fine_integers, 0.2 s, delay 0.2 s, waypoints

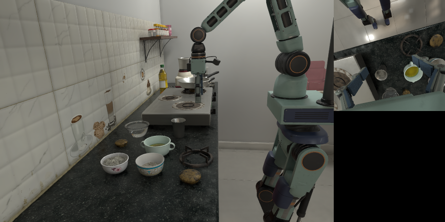R 427 62 230, 0 0 -100, 0 100 0, 138. Base. Camera 347 1113 501, 21 -93 -29, -98 -20 -6
42729,6158,23000,3,-31412,-5,13800,0,0,0

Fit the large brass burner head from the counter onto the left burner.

42940,9154,22508,7,-31417,0,10698,25,-15,-1
